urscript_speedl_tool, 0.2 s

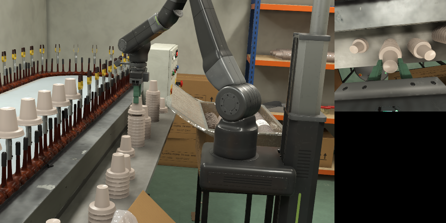R -107 372 1830, 0 100 0, 10 0 99, 37. Base. Camera 454, 1 22 97, 100 -5 0

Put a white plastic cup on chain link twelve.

speedl(in_tool([0.004, -0.005, -0.169, 0.00, 0.00, 0.00]), a=5)
rq_move(171)
set_base([0.000, 0.000, 0.00])
